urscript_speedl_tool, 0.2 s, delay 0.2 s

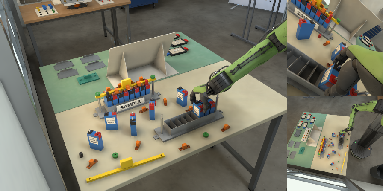R 230 778 941, 1 100 2, -45 -1 89, 71, tips 14 4 125, 24 89 126, 7 89 126, -10 41 59. Base. Camera 879, -3 60 80, 100 4 0

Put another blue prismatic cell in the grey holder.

speedl(in_tool([0.001, -0.003, -0.019, 0.00, 0.00, 0.00]), a=5)
rq_move(55)
set_thumb([0.000, 0.000, 0.000])
set_index([0.000, 0.000, 0.000])
set_middle([0.000, 0.000, 0.000])
set_ring([0.000, 0.001, 0.010])
set_base([0.000, 0.000, 0.00])
